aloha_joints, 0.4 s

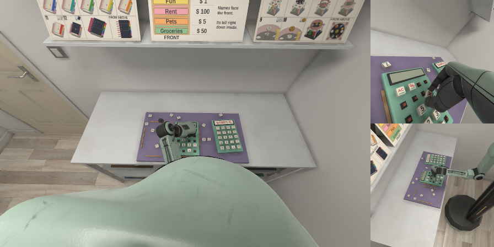R joints -35 0 106 -40 -92 69, 507 140 935, 7 -5 -100, 76 -64 8, 7, tips 19 37 149, 22 73 150, 9 54 76, -14 52 67. Torso joints 788. Base. Camera 96 22 1754, 50 16 -85, 31 -95 0
[-0.615, -0.007, 1.856, -0.698, -1.609, 1.200, 0.07, 0.019, 0.037, 0.149, 0.022, 0.073, 0.150, 0.009, 0.054, 0.076, -0.014, 0.052, 0.067, 0.788, 0.000, 0.000, 0.000]

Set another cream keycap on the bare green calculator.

[-0.553, 0.099, 1.723, -0.744, -1.753, 1.396, 0.00, 0.022, 0.049, 0.146, 0.023, 0.062, 0.147, 0.009, 0.053, 0.077, -0.014, 0.052, 0.067, 0.788, 0.000, 0.000, 0.000]
